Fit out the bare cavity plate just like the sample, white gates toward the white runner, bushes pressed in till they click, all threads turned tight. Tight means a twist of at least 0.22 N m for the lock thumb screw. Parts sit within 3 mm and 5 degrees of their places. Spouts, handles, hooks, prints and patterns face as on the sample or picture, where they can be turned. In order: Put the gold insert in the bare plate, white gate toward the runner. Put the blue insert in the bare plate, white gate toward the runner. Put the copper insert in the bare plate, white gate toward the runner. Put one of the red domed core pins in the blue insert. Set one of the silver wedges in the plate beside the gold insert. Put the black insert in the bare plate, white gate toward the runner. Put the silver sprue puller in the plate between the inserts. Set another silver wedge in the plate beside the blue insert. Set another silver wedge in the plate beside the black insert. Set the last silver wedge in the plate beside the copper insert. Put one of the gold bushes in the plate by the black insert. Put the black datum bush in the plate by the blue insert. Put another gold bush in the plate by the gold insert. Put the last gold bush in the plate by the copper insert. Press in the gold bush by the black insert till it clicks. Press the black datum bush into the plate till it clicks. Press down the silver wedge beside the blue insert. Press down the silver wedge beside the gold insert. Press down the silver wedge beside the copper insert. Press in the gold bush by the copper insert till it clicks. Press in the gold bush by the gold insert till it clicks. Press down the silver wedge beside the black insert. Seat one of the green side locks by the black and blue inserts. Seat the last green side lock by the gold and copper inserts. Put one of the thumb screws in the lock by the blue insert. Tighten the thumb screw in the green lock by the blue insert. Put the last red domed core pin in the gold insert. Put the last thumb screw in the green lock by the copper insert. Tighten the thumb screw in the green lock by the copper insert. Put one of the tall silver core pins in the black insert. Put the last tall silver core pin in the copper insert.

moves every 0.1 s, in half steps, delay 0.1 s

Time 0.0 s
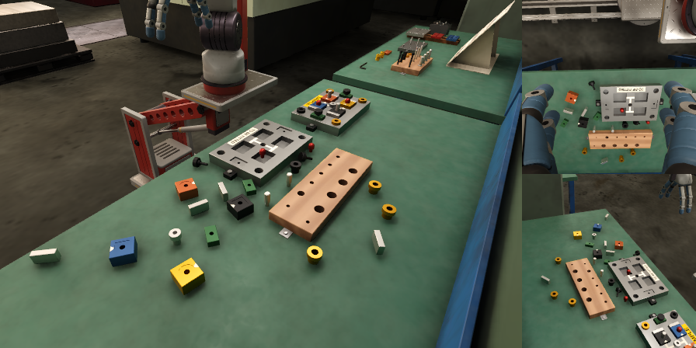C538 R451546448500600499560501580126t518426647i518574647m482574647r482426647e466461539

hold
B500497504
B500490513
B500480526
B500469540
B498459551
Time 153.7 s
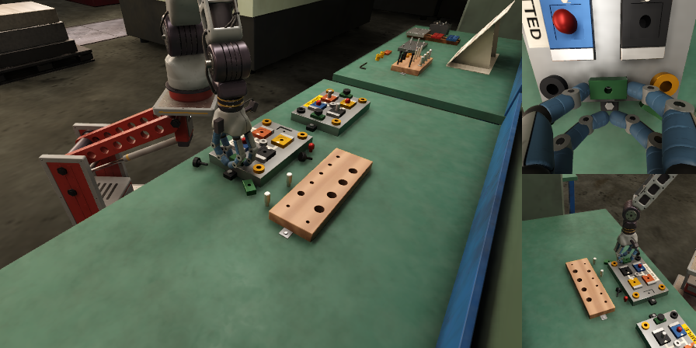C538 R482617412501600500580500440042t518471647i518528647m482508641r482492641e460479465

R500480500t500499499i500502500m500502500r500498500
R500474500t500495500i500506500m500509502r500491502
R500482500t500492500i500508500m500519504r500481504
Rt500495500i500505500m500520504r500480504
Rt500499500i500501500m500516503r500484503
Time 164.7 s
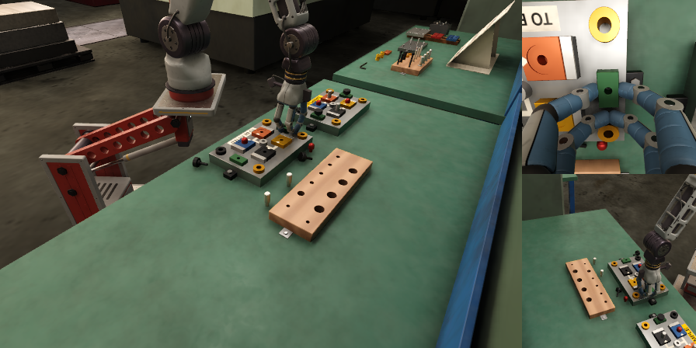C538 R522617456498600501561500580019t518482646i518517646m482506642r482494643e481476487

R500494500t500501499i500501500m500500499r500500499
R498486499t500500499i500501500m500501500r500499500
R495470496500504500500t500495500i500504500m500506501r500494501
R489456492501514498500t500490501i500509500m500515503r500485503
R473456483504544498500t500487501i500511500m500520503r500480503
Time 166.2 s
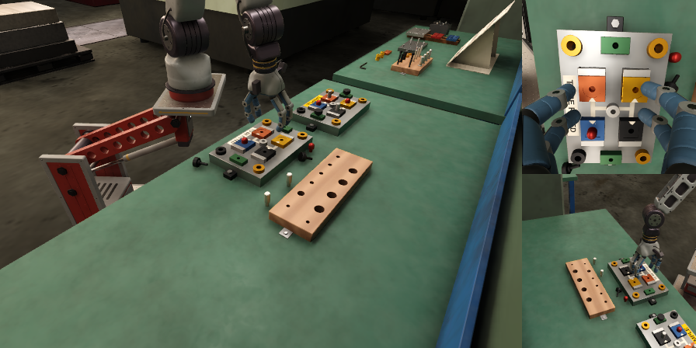C538 R505605445510599508577497436076t518453646i518546647m482545646r482455646e461469487

R469500482512598501500
R469500482514598501500
R470502480516598499500
R469500482516598499500
R469500482517596500500
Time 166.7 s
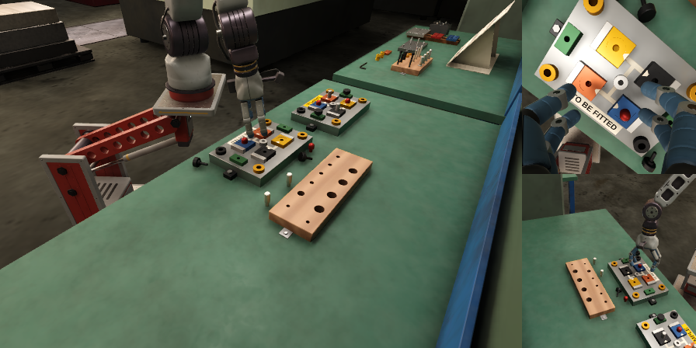C538 R496605440518598508496509400076t518454646i518546647m482546646r482455646e456469485

R469500482519596501500
R470500483520598500500
R470500483520598500500
R469500482520596500500
R469500482521596498500
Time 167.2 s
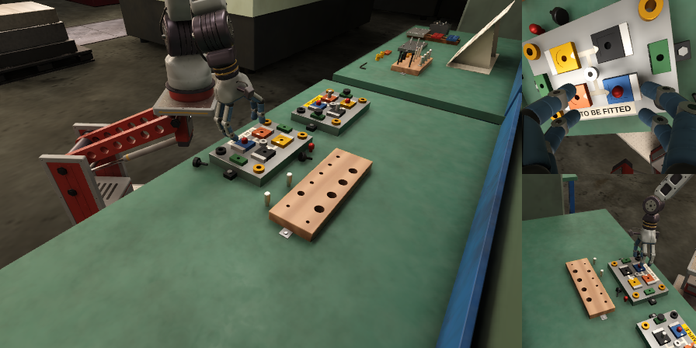C538 R488605435526596505420524445076t518454646i518546647m482546646r482455646e451468484

R469500482522596497500
R469500482524596495500
R470500483524594495500
R470500483524594495500
R469502482525594493500
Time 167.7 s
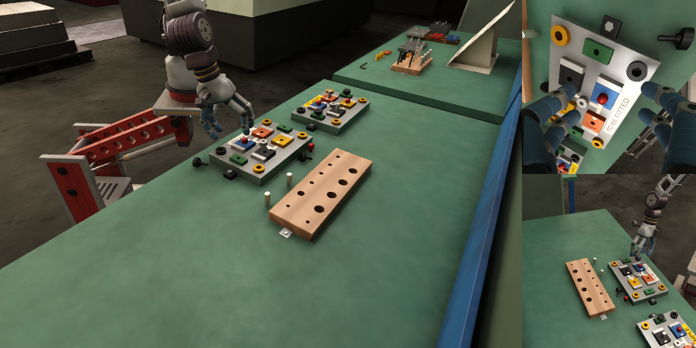C538 R479605430532595500411531533076t518454646i518546647m482546646r482455646e446468483

R469500482526596492500
R469500482527594490500
R469500482528594488500
R465504480528594488500
R457506474527590487500
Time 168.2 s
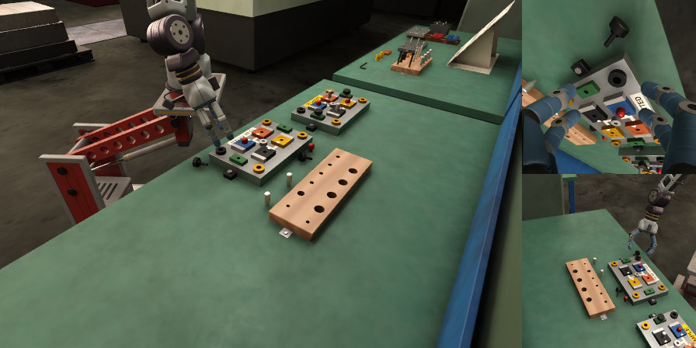C538 R471605425537592492475519595076t518454646i518546647m482546646r482455646e441468482

R451512472525580486500
R460524476517554490500
R475532484508526496500
R488524493503510500500
hold
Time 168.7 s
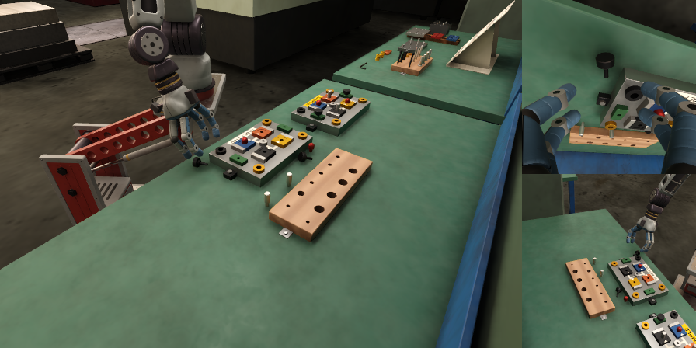C538 R461610419540591486534500594076t518454646i518546647m482546646r482455646e436471475

hold
hold
R495508504493498482500t500504500i500497500m500496500r500504500
R489516505486498465500t500507500i500493500m500493500r500507500
R484520501485500457500t500510500i500490500m500490500r500510500
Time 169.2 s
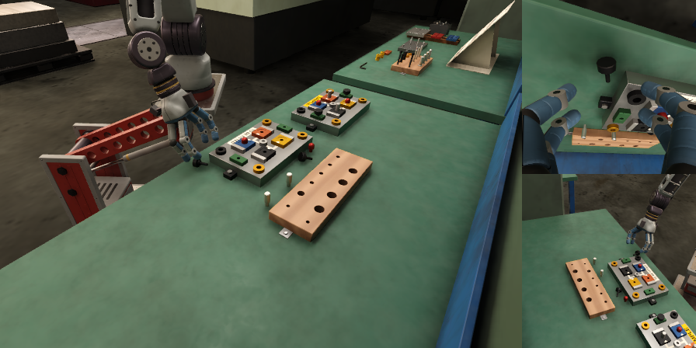C538 R460611419544588484535499594075t518455646i518545647m482545646r482455646e434472473

R486528502481500451500t500511500i500489500m500489500r500511500
R486536502479500447500t500511500i500488500m500488500r500512500
R490532500484500461500t500511500i500488500m500488500r500512500
R496524499491500481500t500511500i500488500m500488500r500512500
R499514502t500511500i500488500m500488500r500512500
